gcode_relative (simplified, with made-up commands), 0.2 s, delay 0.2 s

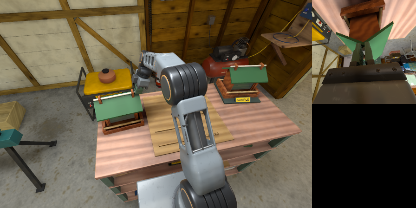R 593 126 1076, -2 34 -94, -100 -8 0, 9. Base. Head -12 48. Camera 17 150 1600, 65 -14 -74, -21 -98 0

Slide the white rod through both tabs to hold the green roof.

G91 G1 X0.0 Y0.0 Z0.0 A0.0 B0.0 C0.0 S23.5
